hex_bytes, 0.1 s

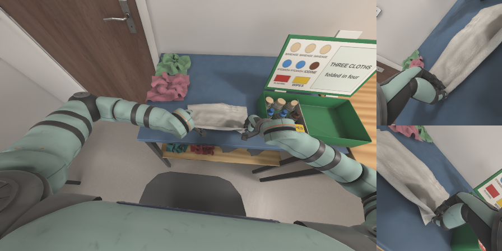R 250 501 245, 0 100 0, 12 0 99, 0, tips 13 35 103, 17 47 105, 3 47 104. L -7 503 274, 0 100 0, -13 0 -99, 0, tips 13 -35 103, 18 -46 105, 4 -42 103. Base. Head 6 54. Camera 1341, -1 88 47, 100 1 0

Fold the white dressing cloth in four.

8017F87E4800800800FFF8008008008008008008008008007FF8077E7800800800FFF800800800800800800800800800800800800800800
